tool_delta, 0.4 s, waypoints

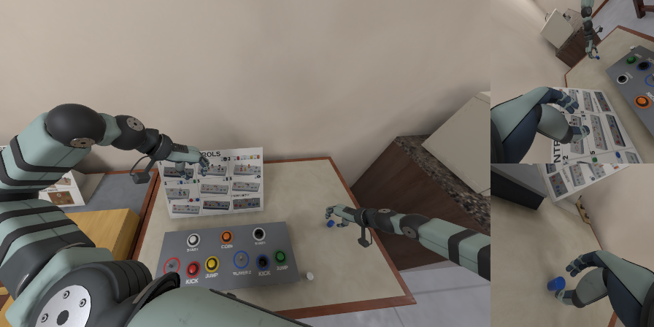R 366 667 262, 0 100 0, -60 0 80, 34, tips 12 16 104, 20 63 105, 6 63 105, -8 34 55. L -148 387 292, 0 100 0, -91 0 -41, 34, tips 13 -16 105, 20 -62 106, 5 -62 106, -8 -34 55. Base. Head 16 49. Camera 1519, 0 76 65, 100 0 0

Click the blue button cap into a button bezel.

R500500517500500500486t500506500i500490500m500491500r500500500 L500500500500500500499t500500500i500499500m500500500r500500500 B500500500 E499500
